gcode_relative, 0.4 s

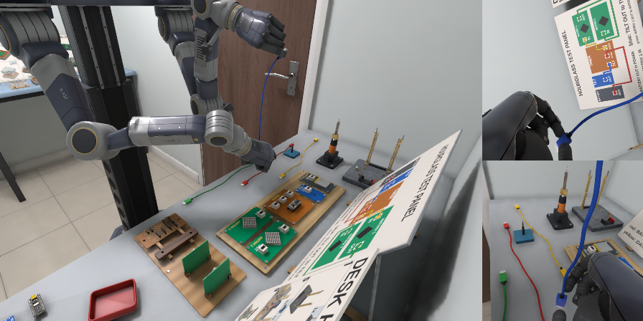R 500 166 66, -34 31 -89, 65 76 1, 13, tips 17 27 107, 17 67 108, 6 43 74, -10 40 66, -22 39 60. L 532 216 385, 52 71 -47, -81 59 0, 2, tips 18 -34 107, 18 -58 108, 6 -45 62, -10 -43 56, -22 -42 51. Base. Camera 913 -362 491, -57 63 -53, 74 68 1

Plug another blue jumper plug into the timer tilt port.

T1 G91 G1 X-2.1 Y4.1 Z1.0 A0.4 B-0.4 C-1.7 S4.5
T1 M100 (thumb) 1.1 2.9 0.1
T1 M100 (index) 1.3 -6.0 0.3
T2 G91 G1 X0.0 Y0.0 Z0.0 A0.0 B0.0 C0.0 S0.4
